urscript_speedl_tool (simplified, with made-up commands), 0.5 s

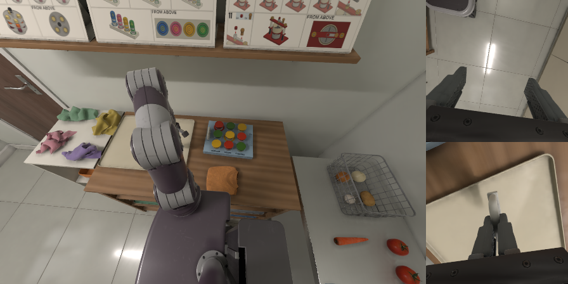R -208 718 463, -1 100 2, -28 1 -96, 11. L -411 647 -474, 0 100 0, -7 0 -100, 94. Base. Head -86 57. Camera 838, 0 84 54, 100 0 0

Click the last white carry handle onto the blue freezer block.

right: speedl(in_tool([0.188, -0.094, -0.055, 0.00, 0.00, 0.66]), a=5)
right: rq_move(255)
left: speedl(in_tool([0.001, 0.000, 0.000, 0.00, 0.00, 0.00]), a=5)
left: rq_move(0)
set_base([0.000, 0.000, 0.000])
set_head([0.00, 0.00])
